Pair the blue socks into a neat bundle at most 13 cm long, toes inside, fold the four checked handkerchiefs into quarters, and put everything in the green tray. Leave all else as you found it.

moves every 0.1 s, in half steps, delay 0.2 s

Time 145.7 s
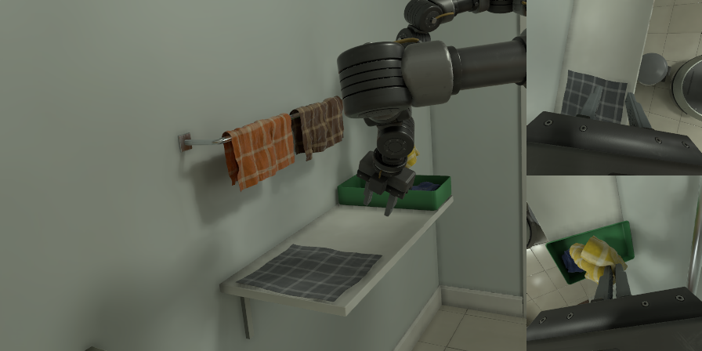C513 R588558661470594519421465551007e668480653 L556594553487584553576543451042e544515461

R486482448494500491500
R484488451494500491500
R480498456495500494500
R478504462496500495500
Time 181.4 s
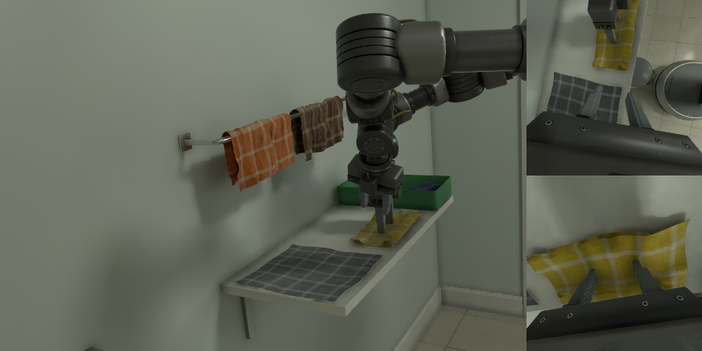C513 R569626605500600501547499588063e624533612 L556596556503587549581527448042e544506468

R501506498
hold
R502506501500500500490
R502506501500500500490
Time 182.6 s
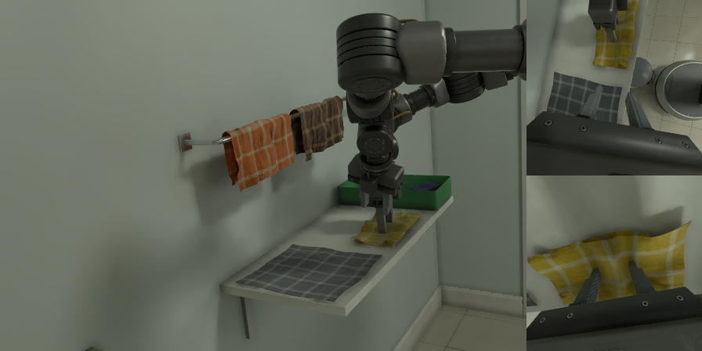C513 R569626604500600500546500589051e624534612 L556595556503587549581527448042e544506468

R502506501501500498497
hold
hold
R502508501500500500500
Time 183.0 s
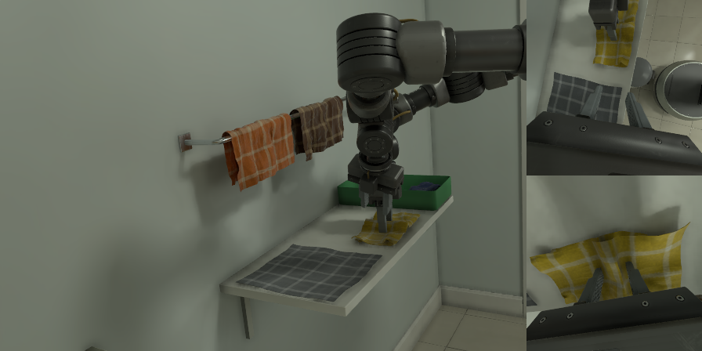C513 R569626605500600500546500589038e624534612 L556595556503587549581527448042e544506468

R502506501500500500490
R502506501500500500490
R502506501500500500497
hold
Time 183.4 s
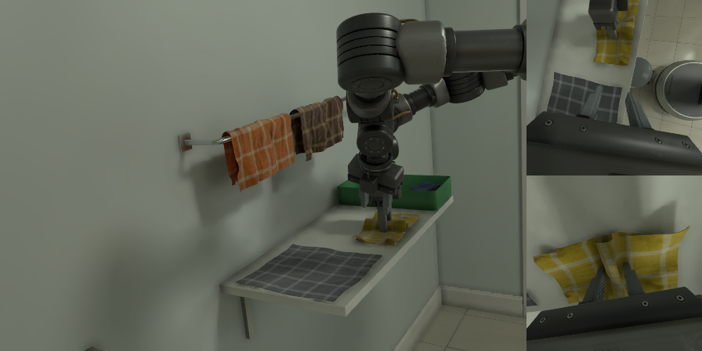C513 R569626605500600500546500589028e625534612 L556595556503587549581527448042e544506468

hold
hold
R501506498501500498490
R501506498501500498490
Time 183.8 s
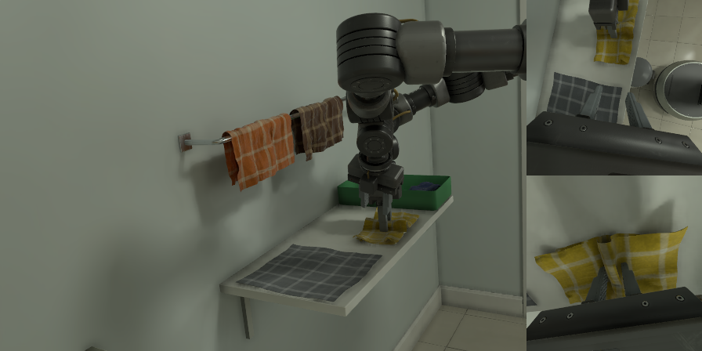C513 R569626605500600500546500589025e625534613 L556595556503587549581527448042e544506468

R502506501500500500497
hold
hold
R502508501
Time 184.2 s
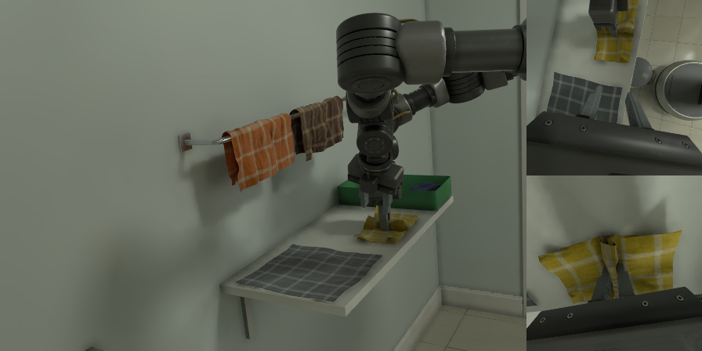C513 R569626604500600500546500589013e625534613 L556595556503587549581527448042e544506468

R502506501501500498494
R502506501501500498494
hold
hold
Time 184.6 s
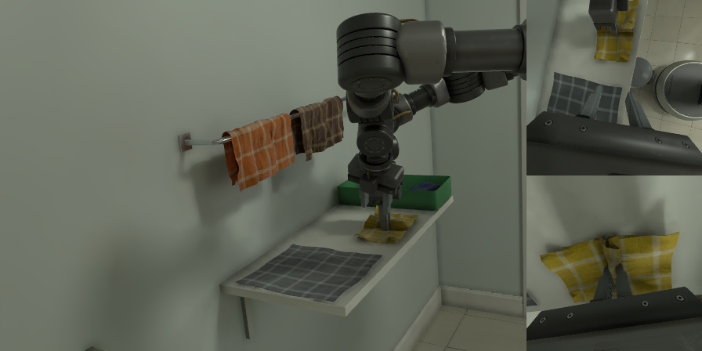C513 R569626604500600501546500589008e624534612 L556595556503587549581527448042e544506468

hold
hold
hold
R502508501
hold
R502506501
hold
hold
hold
hold
hold
hold
hold
R502508501
hold
R502506501
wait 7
R502508501
hold
R502506501
hold
hold
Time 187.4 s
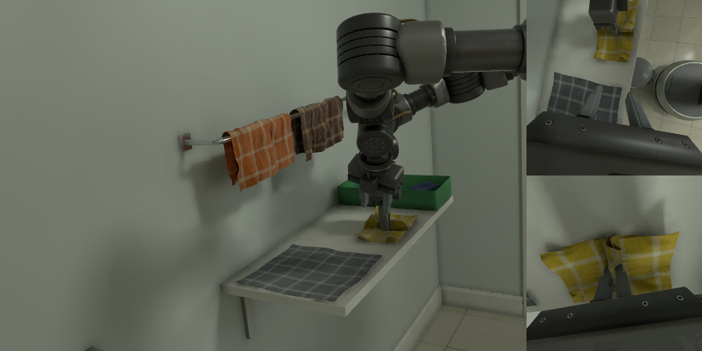C513 R569626604500600501546499589008e624534612 L556595556503587549581527448042e544506468

hold
hold
hold
hold
hold
R502508501
hold
R502506501
hold
hold
hold
hold
hold
hold
hold
R502508501
hold
R502506501
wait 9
R502504501
R502502501
R502500501
hold
R502498501
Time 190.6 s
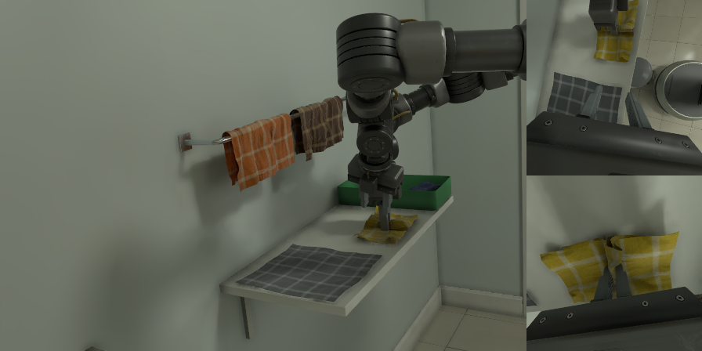C513 R569626604500600501546499589008e624534612 L556596556503587549581527448042e544506468

R500496500
R500494500
hold
hold
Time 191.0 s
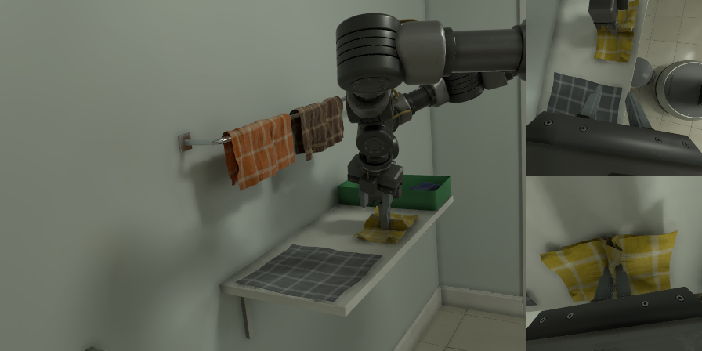C513 R569626605500600501546499589008e624533612 L556595556503587549581527448042e544506468

hold
R500496500
R500494500
R500490500
R500488500
R500486500
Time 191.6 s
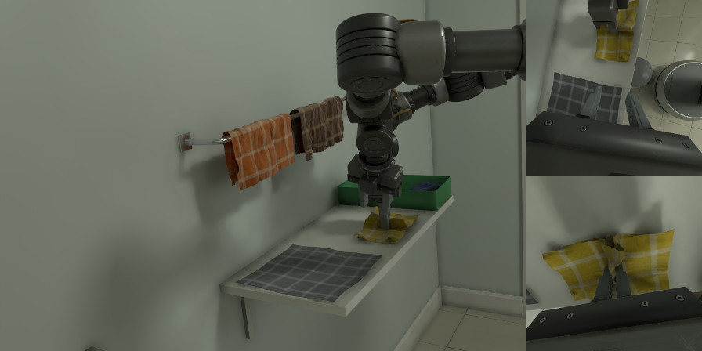C513 R569625605500600501546499589008e624533613 L556595556503587549581527448042e544506468

R502484501
R502482501
R502482501
R500480500
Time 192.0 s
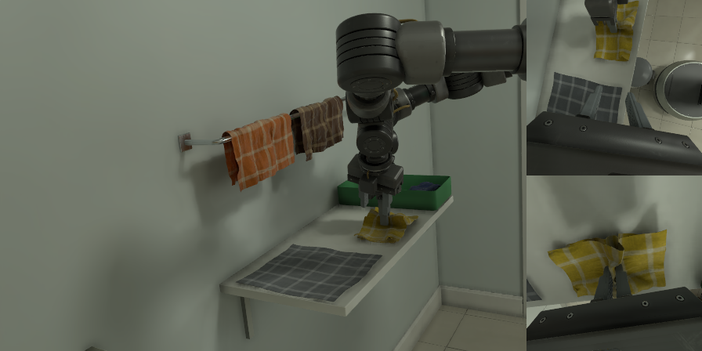C513 R569622605500600501546499589008e625531614 L556596556503587549581527448042e544506468

R498480499e499478502
R500482497e499476502
R501486498e502480504
R502488501
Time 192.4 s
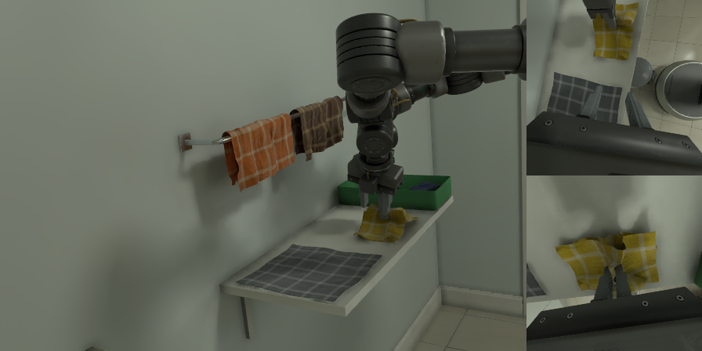C513 R569618605500600501546499589008e625527615 L556595556503587549581527448042e544506468

R500490503
hold
hold
R501500498
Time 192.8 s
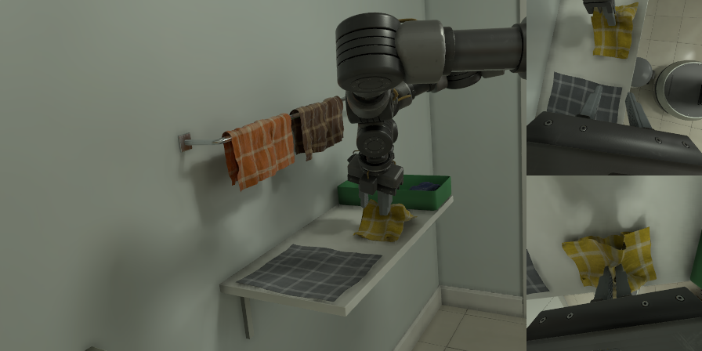C513 R569616605500600501546499589008e625525616 L556596556503587549581527448042e544506468

hold
hold
hold
hold
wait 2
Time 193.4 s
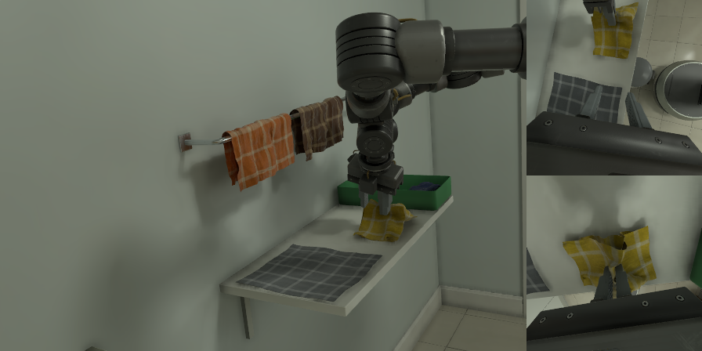C513 R569616605500600501546499589008e625525616 L556596556503587549581527448042e544506468

R500494500
R500488500
R499482502
R499478502497500500500e498478506
R499472502e501470508
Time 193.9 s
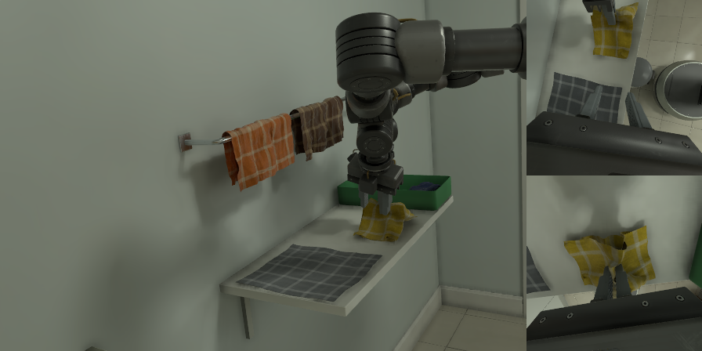C513 R569614605500600501546499589008e625524616 L556596556503587549581527448042e544506468

R499470504e502468507
R499470504e504476505
R499470504500498500500
R499470504500494500500
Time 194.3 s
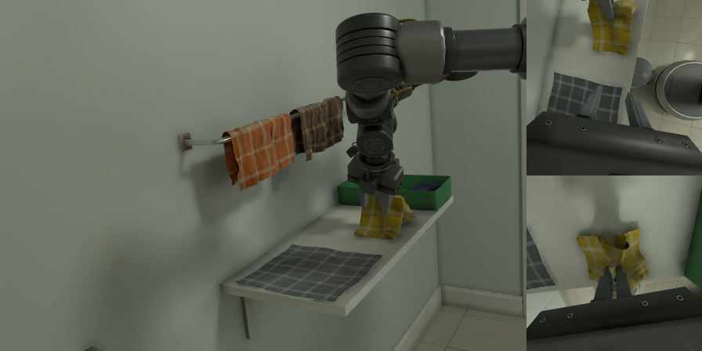C513 R569609605500600500546500589008e625518617 L556595556503587549581527448042e544506468

R498470506500492500500
R498470506500490500500e500472503
R495470506500490500500e499466494
R497474508500490500500e500470500
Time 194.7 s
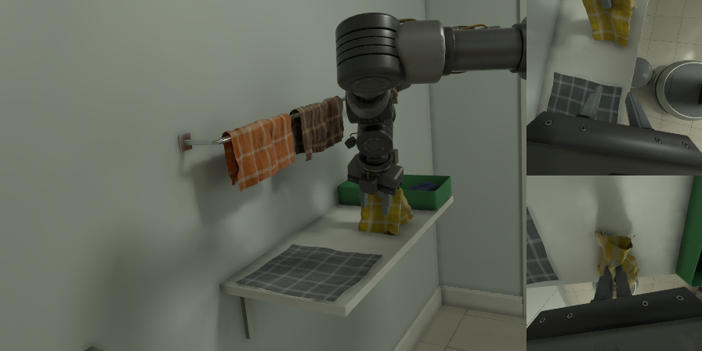C513 R569603606500600500543500590008e625513618 L556596556503587549581527448042e544506468

R498476506500492500500
R499484504500494500500
R498488503500496500500
R499496502500498500495
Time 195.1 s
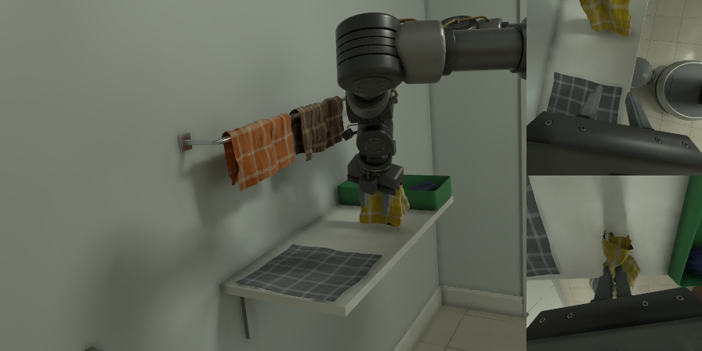C513 R568597608500600500537500593008e625509618 L556596556503587549581527448042e544506468

hold
hold
hold
hold
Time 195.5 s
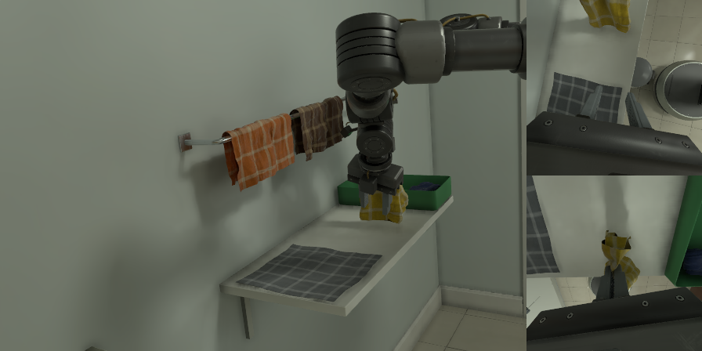C513 R568596608500600500535500594003e625508618 L556596556503587549581527448042e544506468

hold
hold
hold
hold
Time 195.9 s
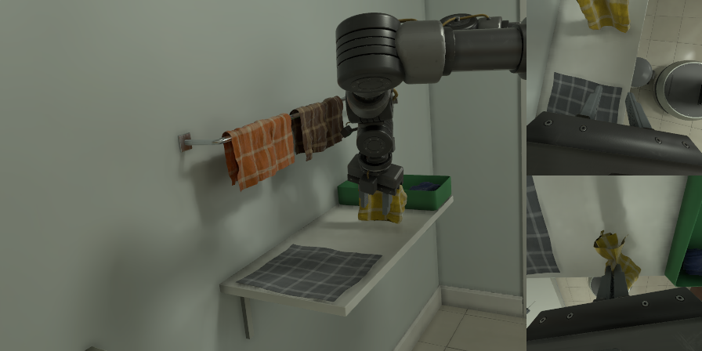C513 R568596608500600500535500594003e625508618 L556596556503587549581527448042e544506468

hold
hold
hold
hold
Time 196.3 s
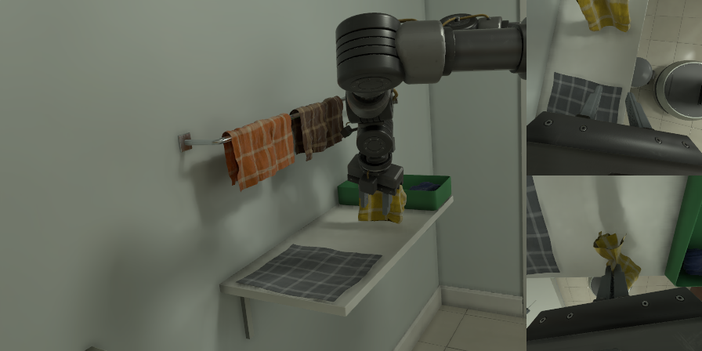C513 R568596608500600500535500594003e625508618 L556596556503587549581527448042e544506468

hold
hold
hold
hold
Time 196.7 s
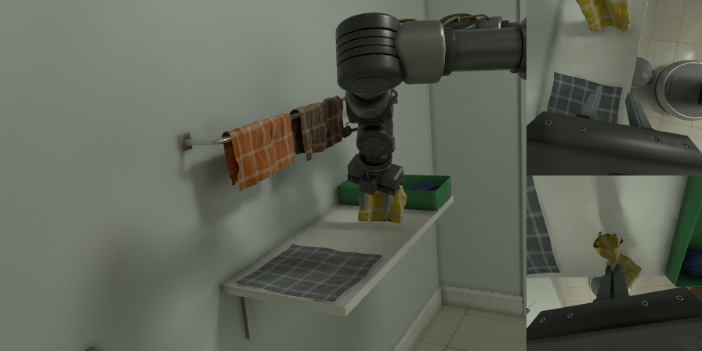C513 R568596608500600500535500594003e625508618 L556596556503587549581527448042e544506468

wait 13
R502496504500496500500
R503492510502492501500
R503486517503488502500
R502482521503484502500
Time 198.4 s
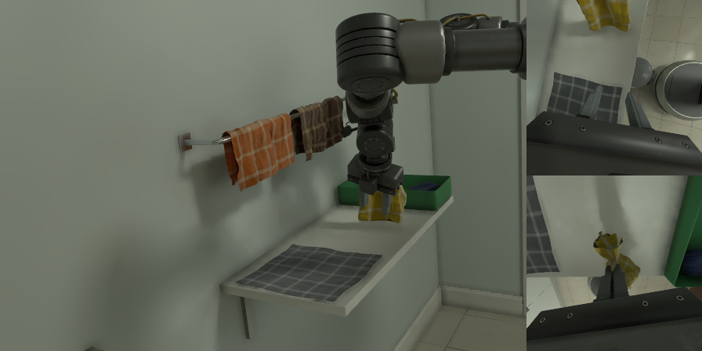C513 R568596608500600500534500594003e625508618 L556596556503587549581527448042e544506468

R501478526503480502500
R503478527502476504500
R503480530504476505500
R504480532505476504500
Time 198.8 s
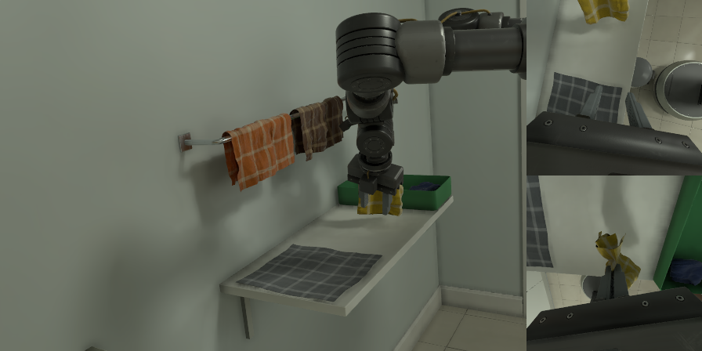C513 R568592613497600502520499598003e628504622 L556596556503587549581527448042e544506468

R505482531505476504500
R505484531505476504500
R504486532504476505500
R504488532504476505500
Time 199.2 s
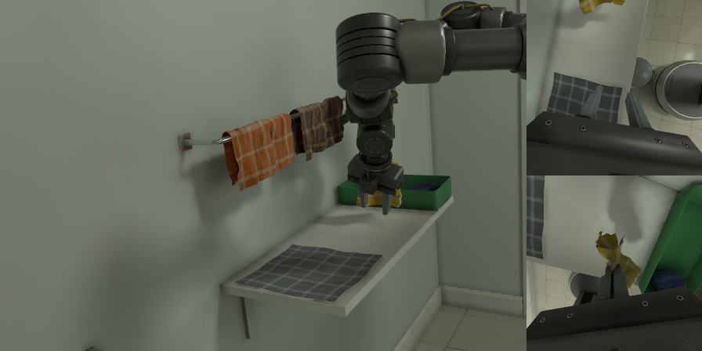C513 R569588620494600504503496600003e631500626 L556596556503587549581527448042e544506468

R505488534505476504500
R507490535508478503500
R507490535509478504500
R504492535509478504500
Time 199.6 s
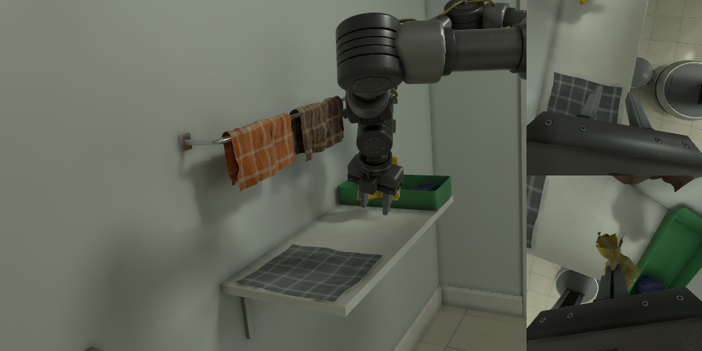C513 R570586626491599506488493599003e634498629 L556596556503587549581527448042e544506468

R506492536509478504500e519484519
R507492537508478506500e520480520
R507490537508478506500
R507492537508478503500
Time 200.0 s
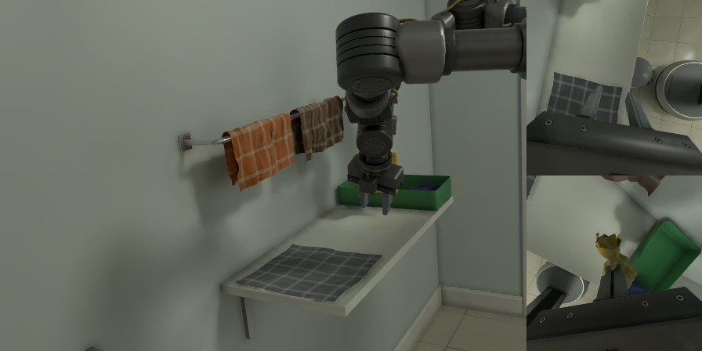C513 R571584634485598511471485595003e638494634 L556595556503587549581527448042e544506468

R506494539508478503500
R506494539509478504500
R506496539508478506500
R508496540508478506500
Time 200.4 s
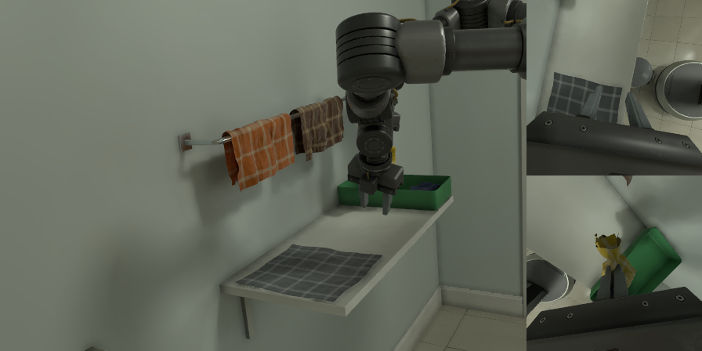C513 R572583642481597514457479588003e643492638 L556596556503587549581527448042e544506468

R507496542509478504500
R505496544509478504500
R504500545509478504500
R506502549512478504500e527512527
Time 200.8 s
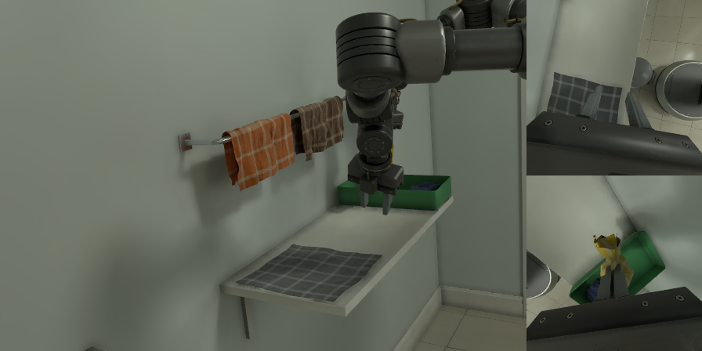C513 R574582651475595516445472579003e648491643 L556595556503587549581527448042e544506468

R508504553514478505500
R512506555514480505500
R510510554512480504500e526520526
R506510554512480504500e524524525
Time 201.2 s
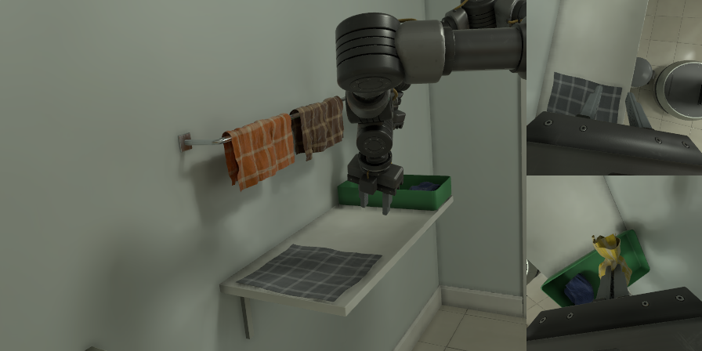C513 R575583662469593520435464567003e653493648 L556596556503587549581527448042e544506468

R501512550512480504500
R496512546514480505500
R492518539512484507500e509530514
R485520534510490507500e505536511
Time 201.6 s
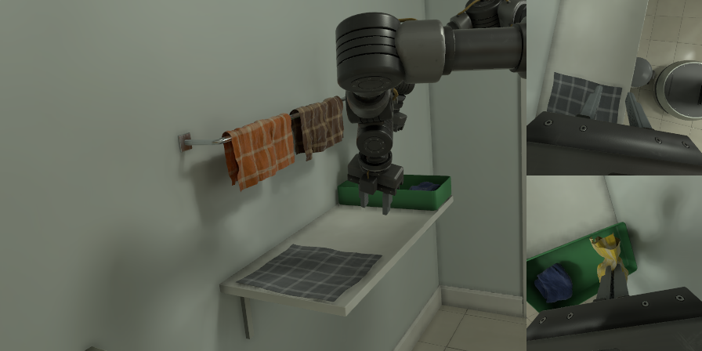C513 R576585671465591523428458555003e656497652 L556596556503587549581527448042e544506468

R480524530509496509500e498538506
R476530530509498509500e496542502
R478532524506500509500e498546503
R480530520504500508500
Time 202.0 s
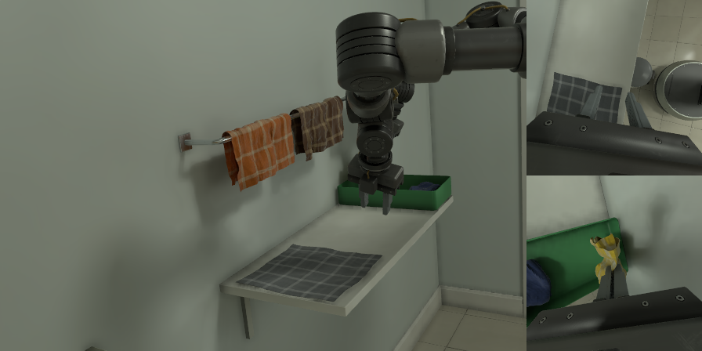C513 R572591679458587527427450547003e657505654 L556596556503587549581527448042e544506468

R485522514504500505500
R489516509502500504500
hold
R497502500502500501500
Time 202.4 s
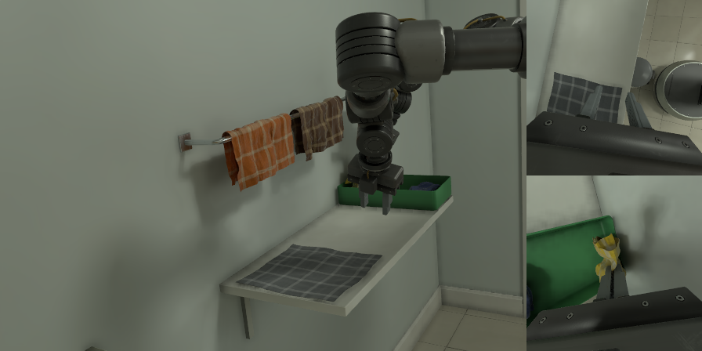C513 R568596682455584529429446546003e656512653 L556596556503587549581527448042e544506468

hold
hold
hold
hold
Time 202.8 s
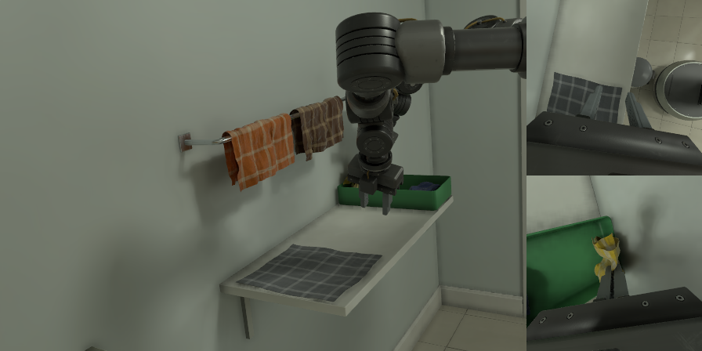C513 R568596682454584529430446546003e656512653 L556596556503587549581527448042e544506468

hold
R495500504
R491502506
R488506506
R489510505
R497516500
R508520496
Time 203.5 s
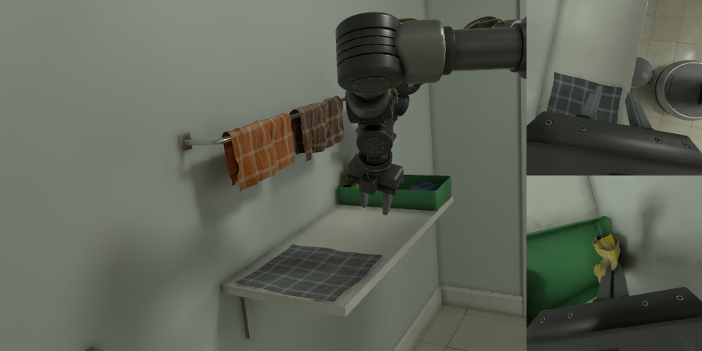C513 R566597683454584529430446546003e653514651 L556596556503587549581527448042e544506468

R517518490502498501500
R522512486
R523508485500500503500
R523508485
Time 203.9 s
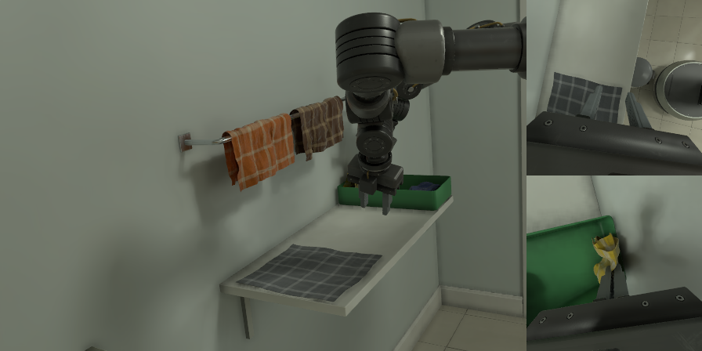C513 R568601682454584530429445545003e656515653 L556596556503587549581527448042e544506468

R523510485500500503500
R523512485
R522514484
R521516485502500501500
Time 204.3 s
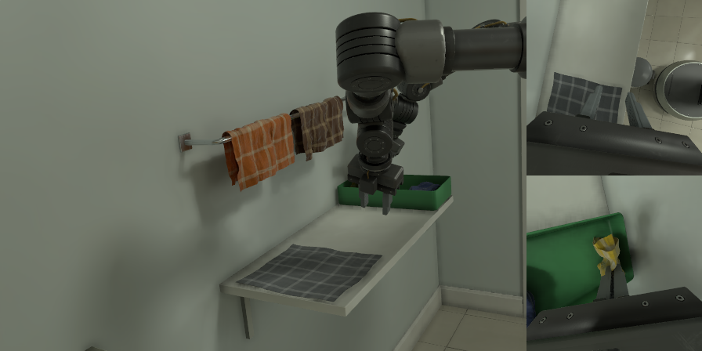C513 R573603679453583530431444545003e661515657 L556596556503587549581527448042e544506468

R519516487
R521516488
R520516490502500501500
R519518487e511506505
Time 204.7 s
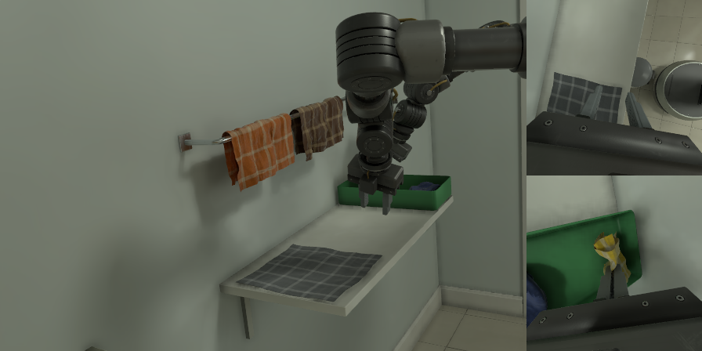C513 R576606676452582531431443545003e663516658 L556596556503587549581527448042e544506468

R517520487500500503500e508506503
R517520490
R517522490
R517522490
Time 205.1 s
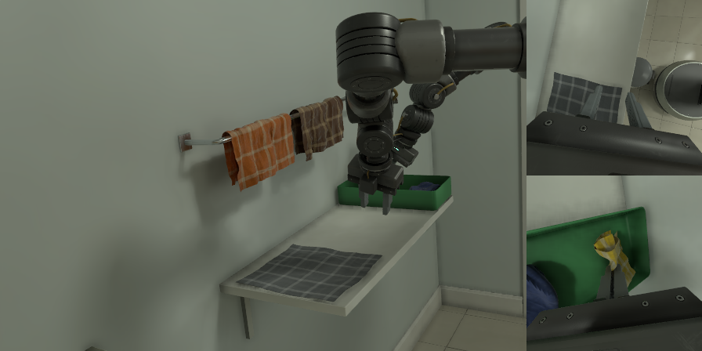C513 R581610674451581531432442544003e666518660 L556595556503587549581527448042e544506468

R515524489500498497500
R514524491498498496500
R514526491498500496500
R511526491498500496500
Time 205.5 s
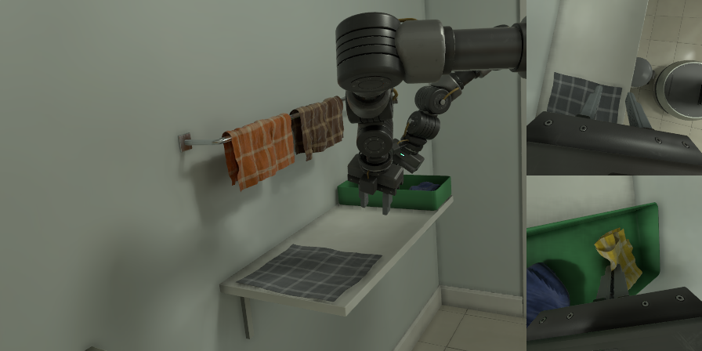C513 R584615672452582531431443544003e668521660 L556596556503587549581527448042e544506468

R510522493498500496500
R509518494496500495500
R506514495
R505510496
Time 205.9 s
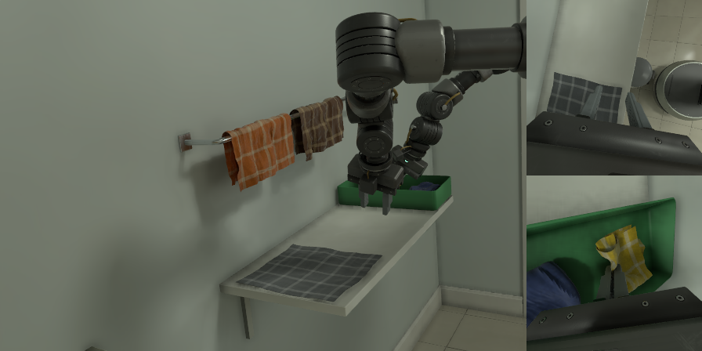C513 R586620670454584529429446545003e667523660 L556596556503587549581527448042e544506468

hold
R503502500
hold
hold
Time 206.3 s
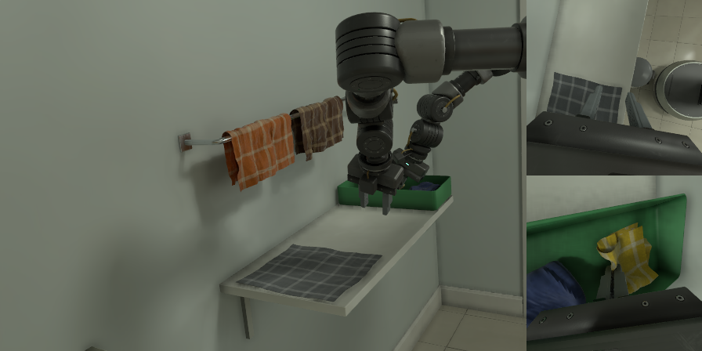C513 R587621669455585528429447546003e667524660 L556595556503587549581527448042e544506468

hold
R500500500498500499513
hold
hold
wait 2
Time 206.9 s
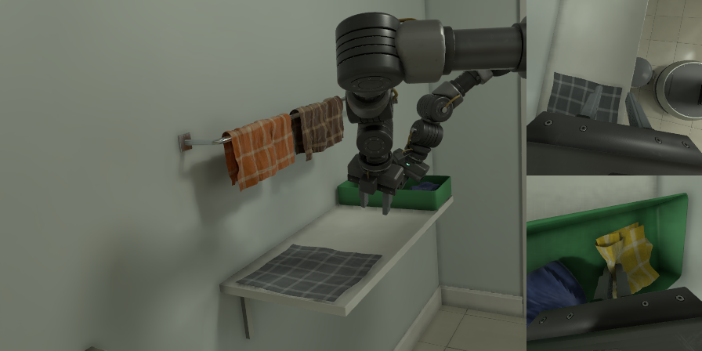C513 R587622669456585528428448546016e667524660 L556596556503587549581527448042e544506468

R500498500
R501498498
R505496496
R508492496
R511486491
R515480489
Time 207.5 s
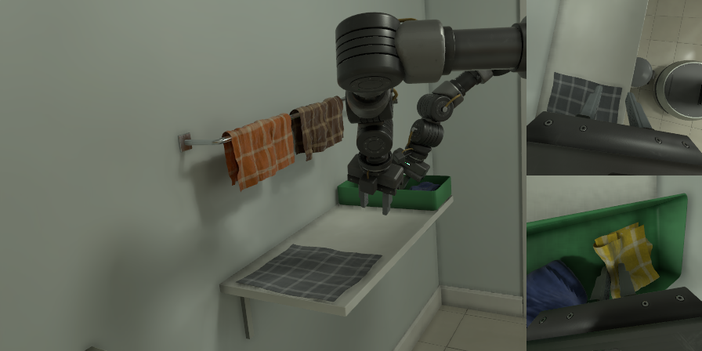C513 R588621669456585528428448546016e668523660 L556596556503587549581527448042e544506468

R519474487
R521468488502500501504e517472510
R521464485
R522460484504500505505
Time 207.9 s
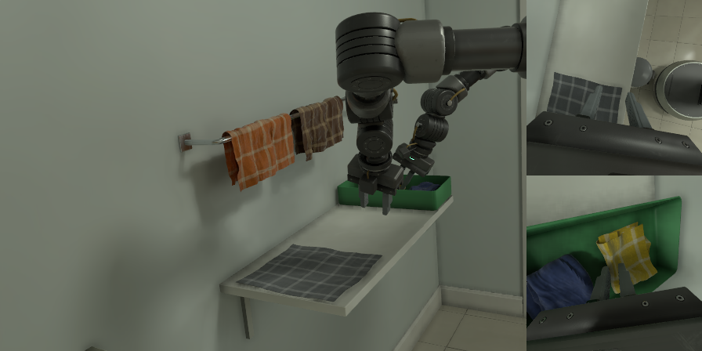C513 R591616667455585528429447546016e671521661 L556596556503587549581527448042e544506468

R517456483505500506500
R516454485505500506506
R510454483504500505500
R506454482504500505505
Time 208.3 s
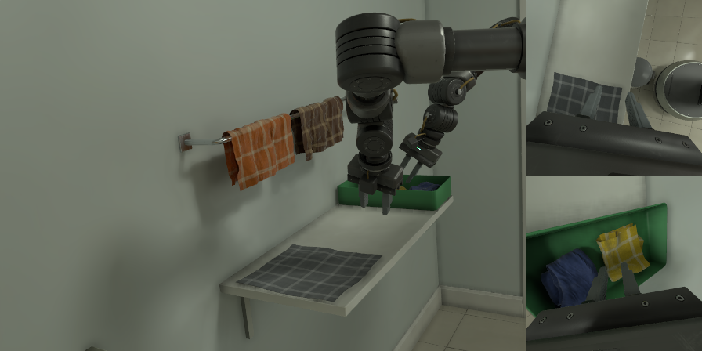C513 R595608664452583531430444544030e675515664 L556595556503587549581527448042e544506468

R500454480504500505500e506472499
R498452479504500505500e497468498
R497466483502500504500
hold
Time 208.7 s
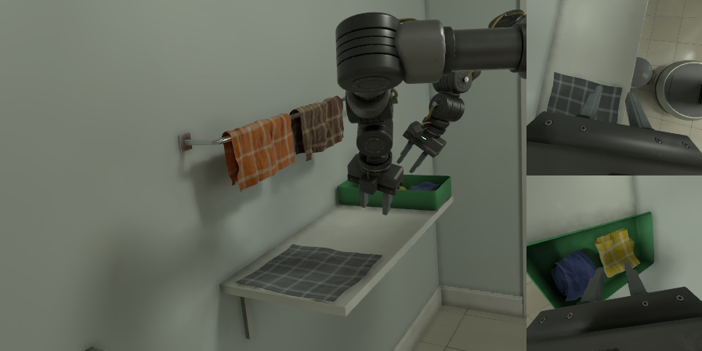C513 R596597659449579533433439543036e678508664 L556596556503587549581527448042e544506468

hold
hold
hold
R496500509500500497497
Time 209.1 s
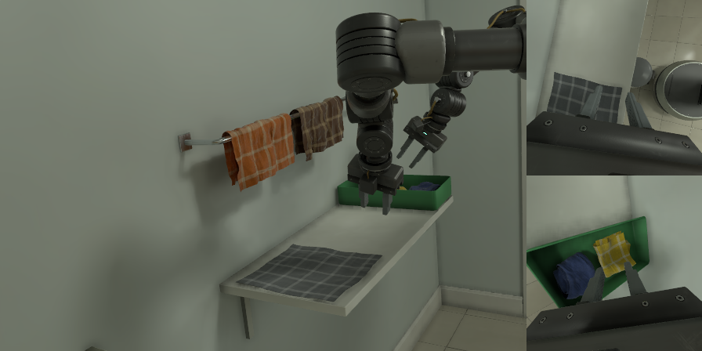C513 R596595658448579533434439543036e678507664 L556595556503587549581527448042e544506468

R489500519498500496491
R482502531498502493500
R477508542497502490492
R474512550497502488500
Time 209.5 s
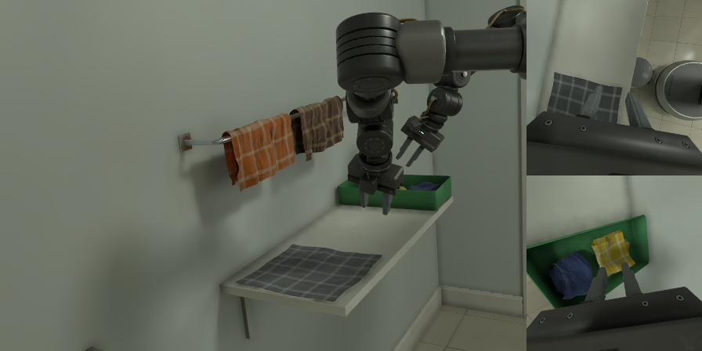C513 R594596662451581532432441544027e677507664 L556595556503587549581527448042e544506468

R471516553497502488492
R471518553497502488500
R472520549497502488500e455508480
R472522549497504488500
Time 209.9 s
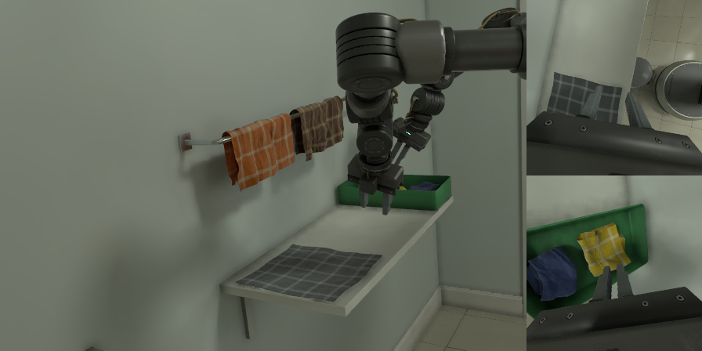C513 R588599672458586531428448546011e670509661 L556596556503587549581527448042e544506468

R469526549497502488496
R470534548497502488500
R471540546498502489495
R476546540499502492500
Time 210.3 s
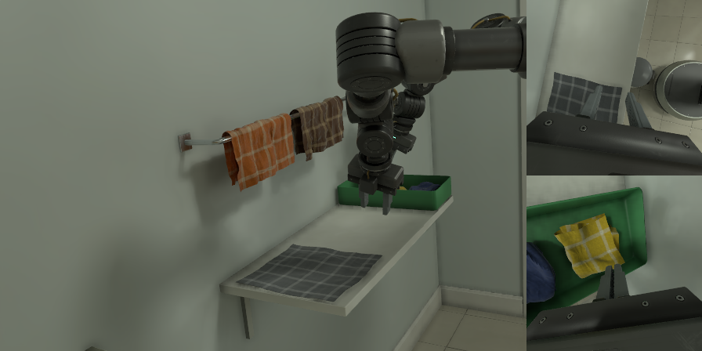C513 R582604682467590529424456548003e659513656 L556596556503587549581527448042e544506468

R482548531499502492500
R488546523
R491542516
R496534512
